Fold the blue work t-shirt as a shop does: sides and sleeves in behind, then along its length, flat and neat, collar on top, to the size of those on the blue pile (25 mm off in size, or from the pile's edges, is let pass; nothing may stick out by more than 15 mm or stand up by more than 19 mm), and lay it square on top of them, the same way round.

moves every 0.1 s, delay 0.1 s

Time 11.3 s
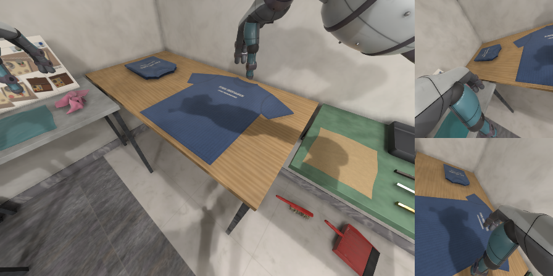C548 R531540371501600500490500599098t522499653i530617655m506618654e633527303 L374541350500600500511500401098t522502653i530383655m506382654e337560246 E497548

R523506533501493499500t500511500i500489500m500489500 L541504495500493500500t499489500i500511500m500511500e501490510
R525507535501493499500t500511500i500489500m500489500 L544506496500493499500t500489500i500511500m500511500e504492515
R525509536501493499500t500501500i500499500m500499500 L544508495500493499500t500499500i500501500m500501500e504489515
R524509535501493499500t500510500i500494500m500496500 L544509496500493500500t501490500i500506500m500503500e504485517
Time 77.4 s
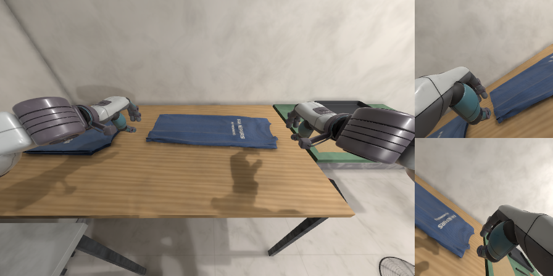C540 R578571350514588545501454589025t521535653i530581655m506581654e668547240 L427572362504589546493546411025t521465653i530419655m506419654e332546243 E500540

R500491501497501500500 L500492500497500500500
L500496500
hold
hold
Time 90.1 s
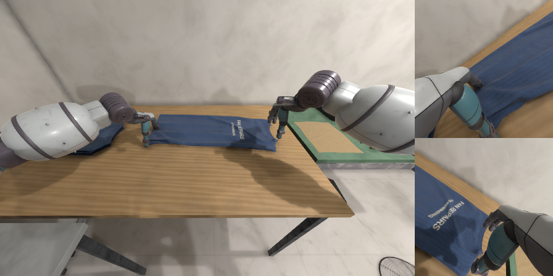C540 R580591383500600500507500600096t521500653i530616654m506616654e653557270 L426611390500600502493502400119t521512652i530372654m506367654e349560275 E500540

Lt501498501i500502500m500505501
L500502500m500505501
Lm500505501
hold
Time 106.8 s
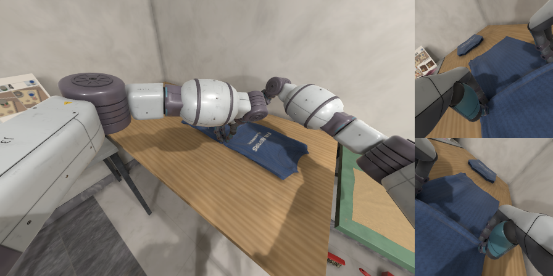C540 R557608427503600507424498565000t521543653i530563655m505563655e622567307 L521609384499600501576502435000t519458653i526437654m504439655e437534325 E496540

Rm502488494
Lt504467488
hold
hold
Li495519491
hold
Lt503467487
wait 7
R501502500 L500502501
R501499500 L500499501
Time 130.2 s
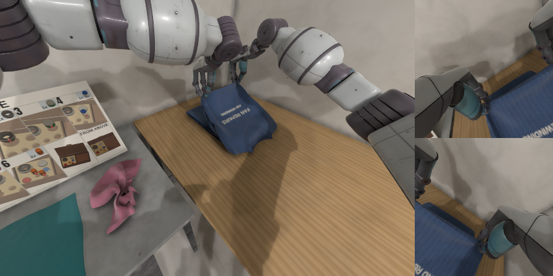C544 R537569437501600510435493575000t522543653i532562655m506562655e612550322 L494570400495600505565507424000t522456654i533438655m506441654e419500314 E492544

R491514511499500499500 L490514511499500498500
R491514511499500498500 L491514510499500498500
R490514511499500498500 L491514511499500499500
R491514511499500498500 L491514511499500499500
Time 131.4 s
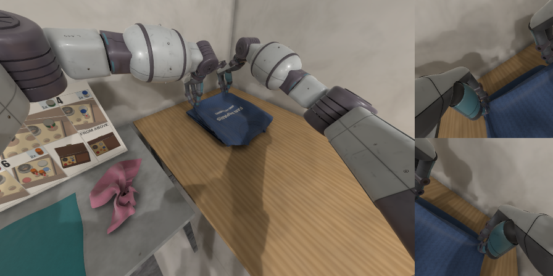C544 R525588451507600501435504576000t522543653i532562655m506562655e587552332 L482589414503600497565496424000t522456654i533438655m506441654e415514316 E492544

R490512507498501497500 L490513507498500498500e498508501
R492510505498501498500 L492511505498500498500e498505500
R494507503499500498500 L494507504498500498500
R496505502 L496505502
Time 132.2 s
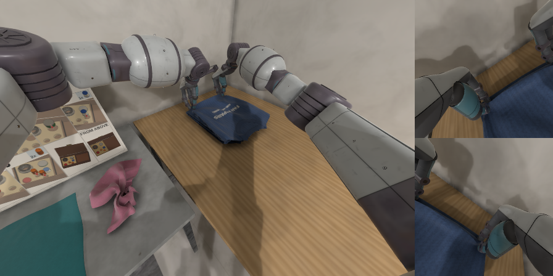C544 R520595455512599497436510576000t522543653i532562655m506562655e574550335 L477596417507599492565490424000t522456654i533438655m506441654e414519317 E492544

R500501500
hold
hold
hold
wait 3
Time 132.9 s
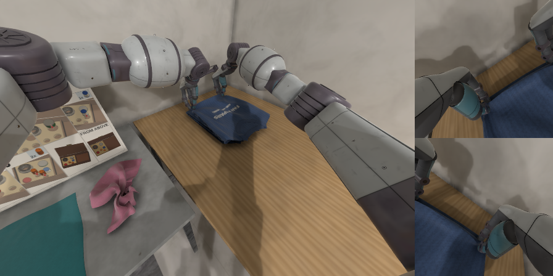C544 R521595454512599497436510576000t522543653i532562655m506562655e575550335 L477596417507599492565490424000t522456654i533438655m506441654e414519317 E492544

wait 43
R501498499 L501498499
R502495497501500501500 L502496498501500501500
R504492495502500502500 L504492496502500501500
R505490494502500503500i496479491e520500496 L506490494503500501500
R506487492501500503500 L507486492503500501500
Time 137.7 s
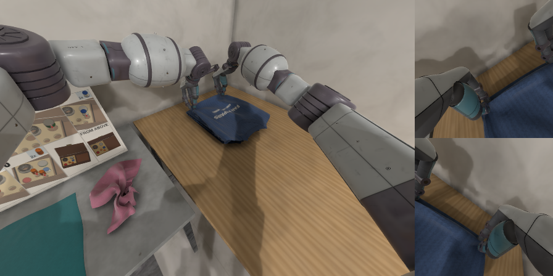C544 R521593453511599498436509576000t522544653i532562655m506559653e579551334 L478594416506600494565491424000t522456654i533438655m506441654e414518316 E492544

R507484490502500503500m501492496 L508484491503500502500
R508482488502500504500t503531488 L510482489503500502500e501486498
R510480488501500504500 L512481488503500502500e501484498
R510480487501499504500 L511480488503500501500e501484497
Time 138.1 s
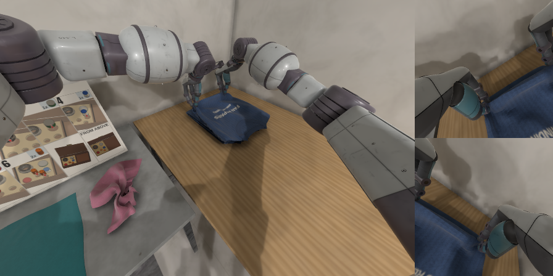C544 R524587449507600501435503576000t522544653i532561655m506558653e589551331 L482588413504600499565497424000t522456654i533438655m506441654e413513315 E492544

R510482486501499503500 L511482488503500500500
R510482486500500503500 L511481488502500500500
R509479487 L512479488502500500500
R509482486499500503500e517493493 L513481488502500500500
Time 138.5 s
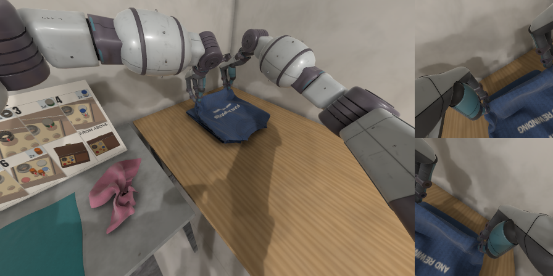C544 R528577443502600503435499576000t522544653i532561655m506558653e599551328 L486578407503600504565501424000t522456654i533437655m506441654e413506313 E492544

R509482486499500503500 L513482488502500499500
R511481486499500502500 L513481488
R510483485499500502500 L512483488501500499500
R510481485499500503500 L513482488502500499500
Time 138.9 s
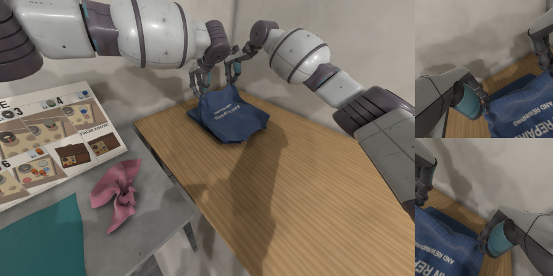C544 R532570437498600503435497576000t522544653i532561655m506558653e606549325 L492571403504600507565503424000t522456654i533437655m506441654e414503313 E492544

R509482485499500503500 L513482487502500499500e503487497
R510482484499500502500 L514482487502500499500
R510482484499500502500 L514482488502499499500
R510482485499500503500 L513482488
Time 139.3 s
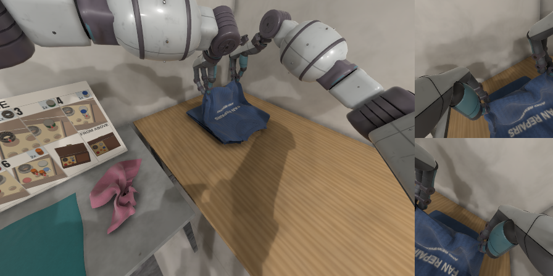C544 R536562430495600502435495576000t522544653i532561655m506558653e614548321 L498563397505599511565505424000t522456654i533437655m506441654e415498312 E492544

R509482485498500503500 L513482488501500499500
R510482485 L514482488502500499500
R509482485499500502500 L513482487502500499500e506487497
R510482484499500502500 L514483487502500499500e507487497
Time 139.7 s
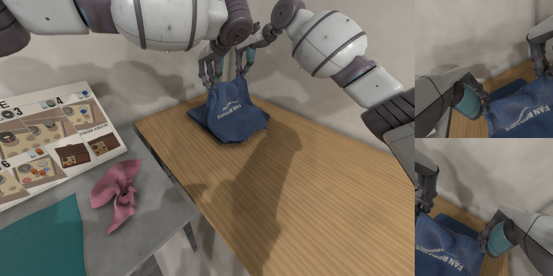C544 R540554423491600501436494576000t522544653i532561655m506558653e619547318 L504555392506599513566506425000t522456654i533437655m506441654e417494311 E492544

R510482484499500502500 L514482488i496520491e507488497
R510481485499500502500 L514482488502500500500
R510481485499500502500 L513482488502500500500
R509482485499500502500e512494491 L513482488502500499500
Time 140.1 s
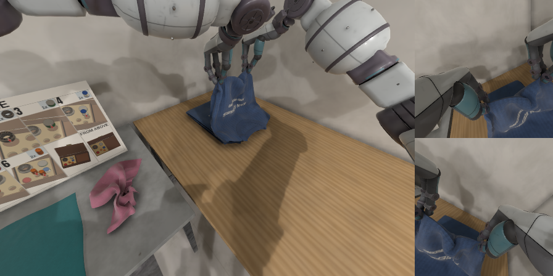C544 R545546417488599500436492576000t522544653i532561655m506558653e625545314 L510547387507598516566508425000t521456654i530437655m506441654e419488309 E492544

R509482485500500502500e512491492 L513481488i499521490
R509481485500500502500 L513481487501500500500
R510481485499500503500 L513482488502500500500
R510481485 L514482489502499499500
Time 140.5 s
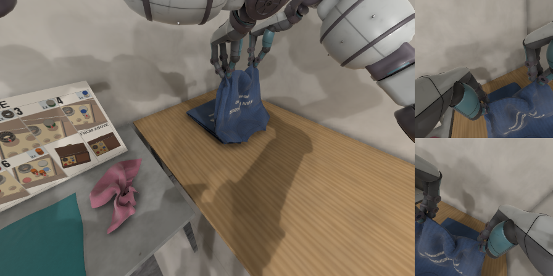C544 R549538410486599500436491576000t522544653i532561655m506558653e631542310 L516539381508598519566509425000t521456653i530437655m506441654e423484308 E492544

R510482485499500502500 L514482488501499499500e510487496
R509481485 L514482488501500500500
R510481484500500502500 L514481487502500500500
R511482484500500502500 L513482487
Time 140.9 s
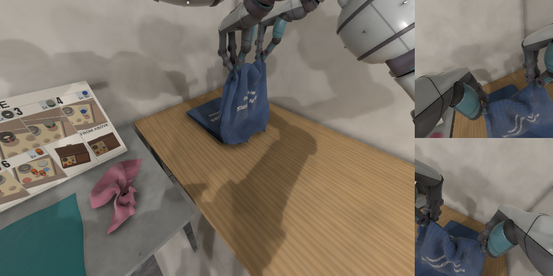C544 R553530403483598499436489576000t522544653i532561655m506558653e635540307 L522531376509597521566510426000t521456653i530437655m506441654e427479307 E492544

R510483484499500502500 L514483487502500500500
R510483484499500502500 L515483488
R511484484500500502500 L514484487501499500500
R511485484 L514484487501499499500e512488495
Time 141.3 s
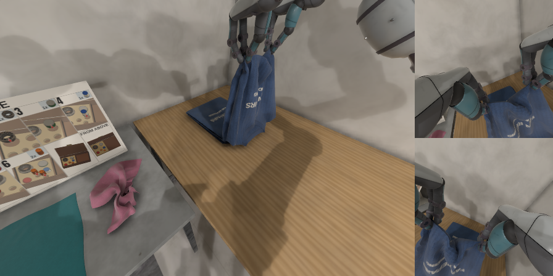C544 R557522396480598499437487577000t522544653i532561655m506558653e639538303 L528524371509597524566512426000t521456653i530437655m506441654e431475305 E492544

R511485483500500501500 L515485486502500500500
R511485482500500502500 L515485486502500500500
R511485482 L516486486
R512486483500500501500 L516487486501500500500
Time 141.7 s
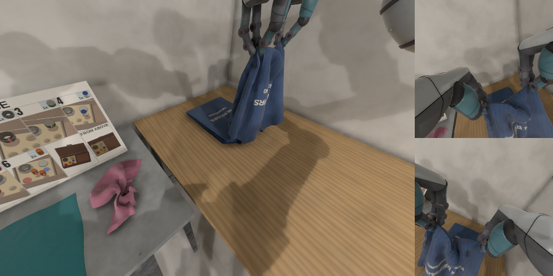C544 R562516389478597500437485577000t522544653i532561655m506558653e644537298 L534517365509596527567514427000t521456653i530437655m506441654e437470304 E492544

R512487483500500501500e512494486 L516487485502500501500
R512489483500501502500 L515488486
R511489484 L514490487501499500500e514490494
R509492487 L511492489
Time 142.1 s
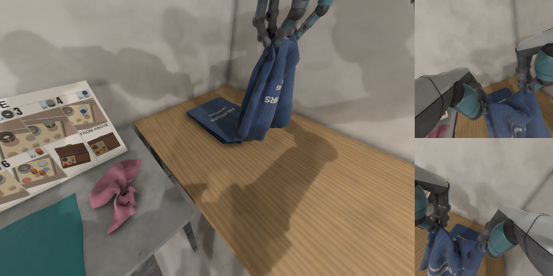C544 R567510381476597501438484577000t522544653i532561655m506558653e649535292 L541511359508596528567516427000t521456653i530437655m506441654e443467302 E492544

R507493489 L509494491
R505495492500500501500 L507495494500500500500
R504496495 L505496495501500500500
L503498497
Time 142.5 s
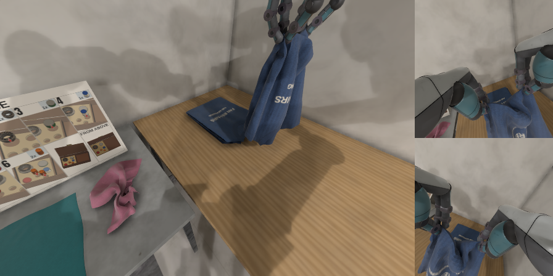C544 R570507376475597501439483577000t522544653i532561655m506558653e651534288 L546508355508595529568516428000t521456653i530437655m506441654e447464300 E492544

hold
hold
R500500500
hold
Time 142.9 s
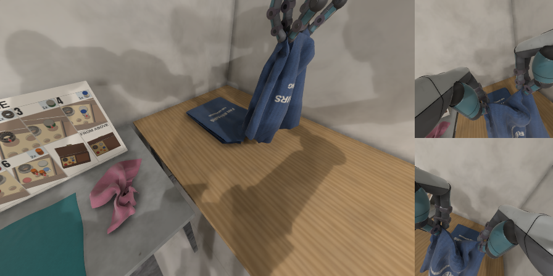C544 R571507375474597501439483577000t522544653i532561655m506558653e652534288 L546508354508595530568517428000t521456653i530437655m506441654e448464300 E492544

hold
hold
hold
hold
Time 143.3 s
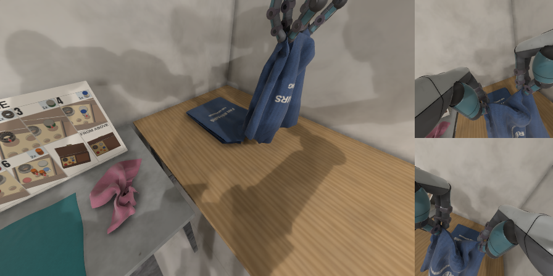C544 R571507375474597501439483577000t522544653i532561655m506558653e652534288 L546508354508595530568517428000t521456653i530437655m506441654e448464300 E492544

hold
hold
hold
hold
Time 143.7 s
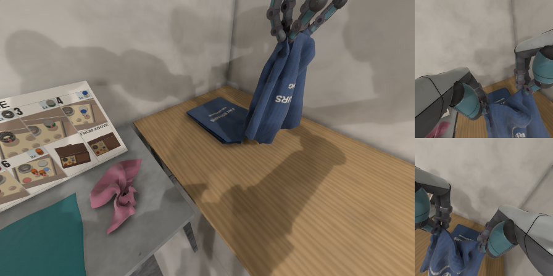C544 R571507375474597501439483577000t522544653i532561655m506558653e652534288 L546508354508595530568517428000t521456653i530437655m506441654e448464300 E492544

hold
hold
hold
hold
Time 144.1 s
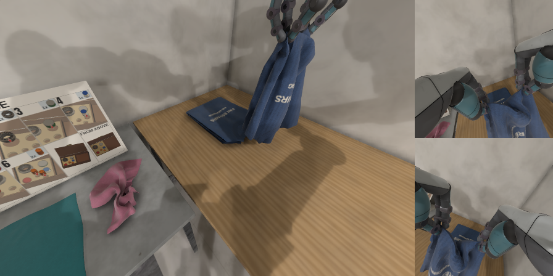C544 R571507375474597501439483577000t522544653i532561655m506558653e652534288 L546508354508595530568517428000t521456653i530437655m506441654e448464300 E492544

hold
hold
hold
hold
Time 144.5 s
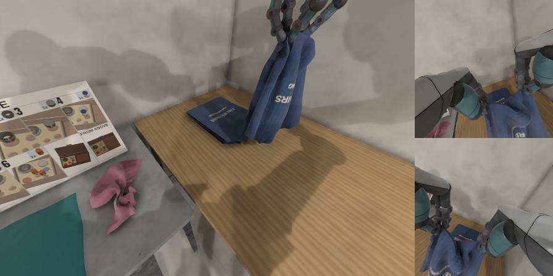C544 R571507375474597501439483577000t522544653i532561655m506558653e652534288 L546508354508595530568517428000t521456653i530437655m506441654e448464300 E492544

hold
R503500498 L500500497
R506500497 L501500493
R509500496499500500500 L501501489
R511501495 L502502487499500500500
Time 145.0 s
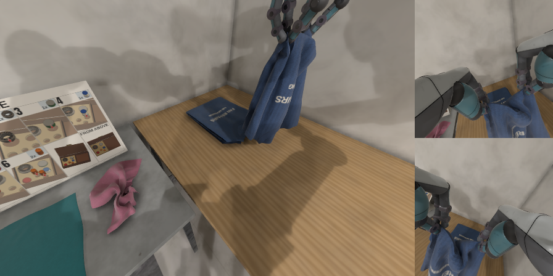C544 R572507375474597501439483577000t522544653i532561655m506558653e653534287 L546508353508595530568517428000t521456653i530437655m506441654e448463300 E492544

R513504494 L502503485
R514506494500499499500 L502505483
R515507493499499499500 L502507482e499498498
R514508494 L502509484499500499500e500499499
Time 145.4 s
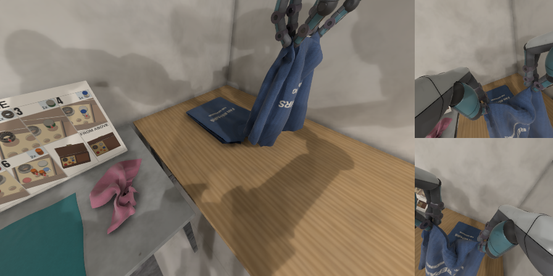C544 R577509372475597500438484577000t522544653i532561655m506558653e655535283 L547510346508595529567516428000t521456653i530437655m506441654e448463300 E492544

R512511495 L502511486
R510513496 L501513489
R508517497 L501517492
R507519498 L501519494
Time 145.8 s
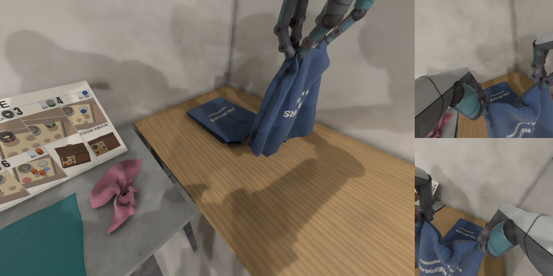C544 R583513370475597500438484577000t522544653i532561655m506558653e659536277 L548514340509595529568515428000t521456653i530437655m506441654e448464300 E492544

R505520499 L501520495
R503519500 L500519497e501505504
R499516503 L497516501
R495514507 L493513506
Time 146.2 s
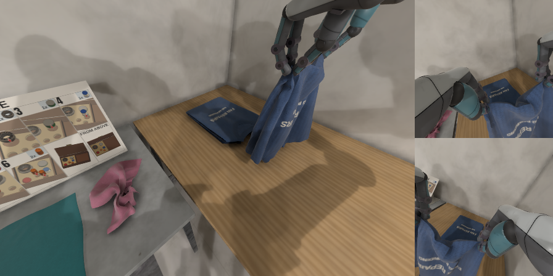C544 R585522370475597500438485577000t522544653i532561655m506558653e662538271 L548523338509595529568515428000t521456653i530437655m506441654e449467302 E492544

R491512512 L489512511
R488512515 L486511514
R487511516e493503513 L485511515
R487511516e494502511 L486511515
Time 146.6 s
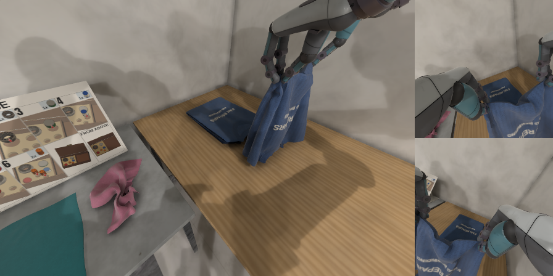C544 R582528374475597499438485577000t522544653i532561655m506558653e660540274 L544529342509595528568515428000t521456653i530437655m506441654e445470304 E492544

R489510515e493504512 L488511513
R490511513 L488511512
R490512513 L488512512
R490513513 L489512512e489505502
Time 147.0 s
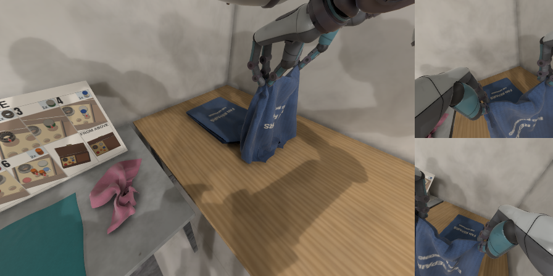C544 R577532381475597499438485577000t522544653i532561655m506558653e657541279 L538533348509595528568515428000t521456653i530437655m506441654e439473306 E492544

R490512513500500499500 L489512512e489504501
R490512512 L488512511500501500500
R490512512 L488512511499501499500
R490512513 L488511512
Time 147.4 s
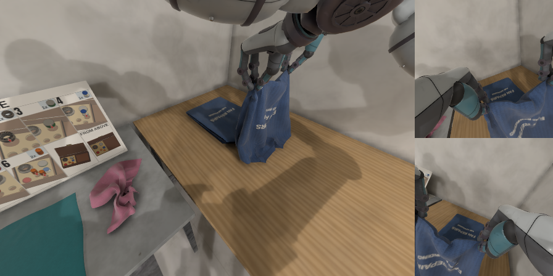C544 R572538386476597499438485577000t522544653i532561655m506558653e654544284 L533539353509596528567515427000t521456653i530437655m506441654e435476307 E492544

R490512513499500500500 L489511512
R490512513499500499500 L489512511
R490512513 L489513511500500499500
R490512513 L489512511499500499500
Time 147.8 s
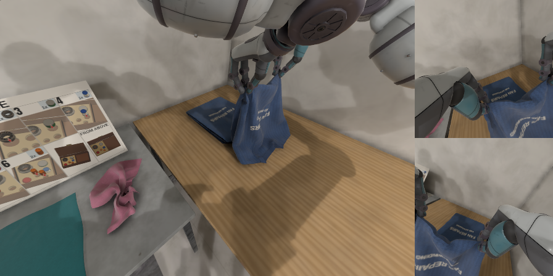C544 R568543392477597498437487577000t522544653i532561655m506558653e650546289 L528544358510596527567514427000t521456653i530437655m506441654e430480308 E492544

R491512512500500499500 L489512511e490506501
R490512512499500499500 L489512512e490506501
R491512512 L489512512500500499500e490507501
R490513512 L489513511
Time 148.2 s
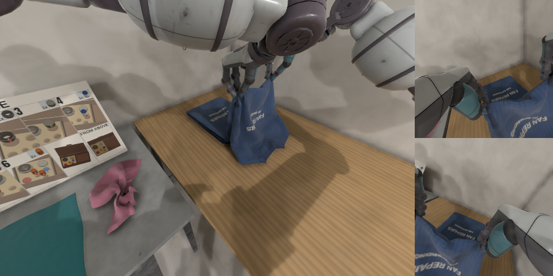C544 R564548398478597497437488577000t522544653i532561655m506558653e646548294 L524550363511596526567512427000t521456653i530437655m506441654e425484309 E492544

R491514512500500499500 L489513511
R491513512 L489513511499500500500
R491513512500500499500 L489513511
R491513512e492500509 L490513511499501500500
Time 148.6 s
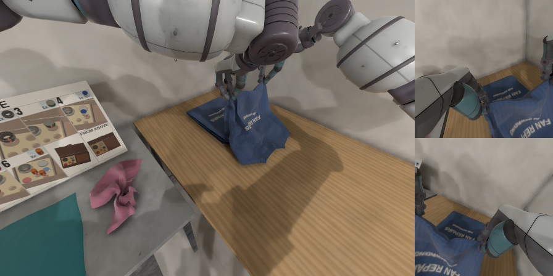C544 R560554403479598496437489577000t522544653i532561655m506558653e642551298 L519555368512596525567511427000t521456653i530437655m506441654e421488310 E492544

R490514512500500499500e491501509 L490513510499501500500
R491513512 L489514510499500500500
R491513512501500498500 L489513511499500500500
R491514512 L490513511499500500500
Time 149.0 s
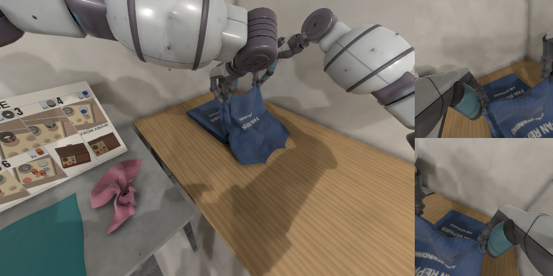C544 R556560408480598496437490577000t522544653i532561655m506558653e638552302 L514561373512597523566510426000t521456653i530437655m506441654e417492310 E492544

R490514511500500498500 L490513511499500500500e494505500
R490514511 L490514511499500500500
R491513511501500499500 L490513511499500500500
R491513512501500498500 L490513511498500500500
